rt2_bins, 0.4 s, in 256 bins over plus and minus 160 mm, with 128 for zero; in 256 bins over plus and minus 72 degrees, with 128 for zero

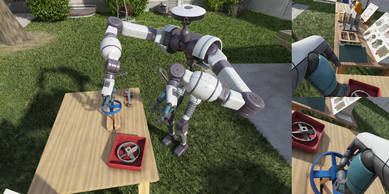R 787 2 1060, 0 0 -100, 85 53 0, 4, tips 24 40 132, 27 73 136, 9 56 79. L 702 367 1175, 61 -19 -77, -29 -96 1, 34, tips 22 -21 153, 21 -95 154, 9 -54 93. Base. Camera 1174 859 1786, -51 -63 -59, -78 62 1

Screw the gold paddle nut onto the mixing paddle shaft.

0 127 127 128 128 128 68 255 128 128 128 128 128 128 128 128 128 128 128 128 128 128 128 182 128 128 128 128 128 128 128 128 128 128 128 128
